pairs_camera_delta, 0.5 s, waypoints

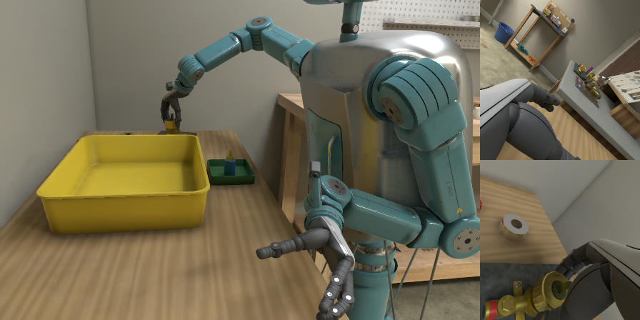R -246 -139 1332, -3 94 33, -65 -27 71, 61, tips 15 9 124, 21 85 126, 4 85 125. L 72 161 500, -79 29 -55, -62 -43 66, 96, tips 15 12 123, 21 -106 124, 4 -106 125. Base. Camera 390, 4 -94 -33

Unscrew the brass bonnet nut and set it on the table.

R: position x=+0 y=+0 z=+1 rotation rx=-2.6 ry=+57.2 rz=+20.1 grip=-1 thumb thumb_x=+0 thumb_y=+0 thumb_z=+0 index index_x=+0 index_y=+0 index_z=+0 middle middle_x=+0 middle_y=+0 middle_z=+0 | L: position x=+0 y=+0 z=+0 rotation rx=+0.0 ry=+0.0 rz=+0.1 | base forward=+0 left=+0 turn_left=+0.0
